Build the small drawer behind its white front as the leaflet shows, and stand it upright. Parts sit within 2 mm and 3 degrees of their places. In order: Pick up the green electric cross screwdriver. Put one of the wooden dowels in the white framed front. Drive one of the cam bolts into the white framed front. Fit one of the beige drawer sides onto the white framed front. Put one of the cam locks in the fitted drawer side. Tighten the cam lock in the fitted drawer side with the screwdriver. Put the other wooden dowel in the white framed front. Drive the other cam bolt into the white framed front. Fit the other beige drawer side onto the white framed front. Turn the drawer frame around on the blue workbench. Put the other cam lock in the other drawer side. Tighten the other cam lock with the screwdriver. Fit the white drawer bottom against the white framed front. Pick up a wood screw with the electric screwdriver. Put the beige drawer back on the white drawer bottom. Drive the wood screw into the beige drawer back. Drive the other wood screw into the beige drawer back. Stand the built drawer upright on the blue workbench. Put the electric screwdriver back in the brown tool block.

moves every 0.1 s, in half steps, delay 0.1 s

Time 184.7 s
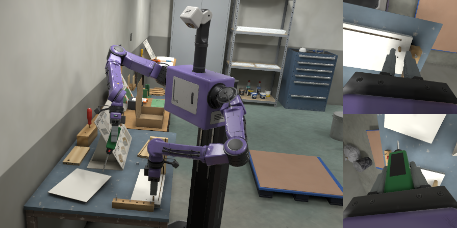C519 R445660602503591459489541590046e431578701 L496704568500600500496500400022e574634540

R518454421522536471500
R523470411524538475500
R528488398523540477500
R533502390524540482500
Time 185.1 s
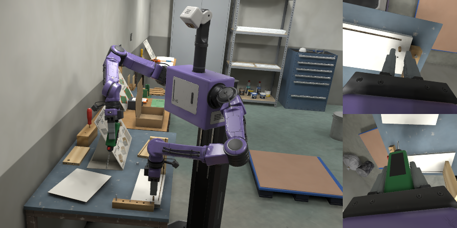C519 R447652591512595470514529595046e433576687 L496704568500600500496500400022e574634540

R536512383523542485500
R537516382523542485500
R537520385523540487500
R535526393520536487500
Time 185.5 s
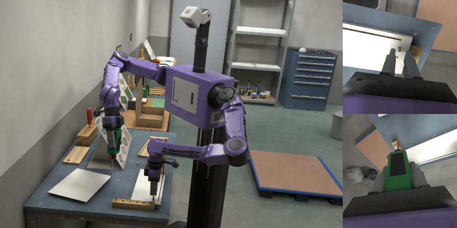C519 R453653572516597481538512592046e442580665 L496704568500600500496500400022e574634540

R526540423513526491500
R516552456507516496500
R505546485
hold
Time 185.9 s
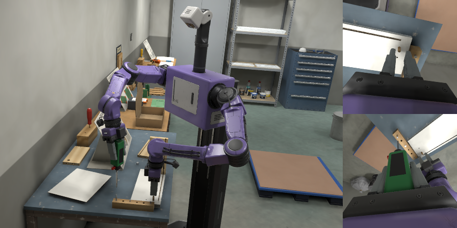C519 R458659558520597488553500585046e455590647 L496704568500600500496500400022e574634540

hold
hold
hold
hold
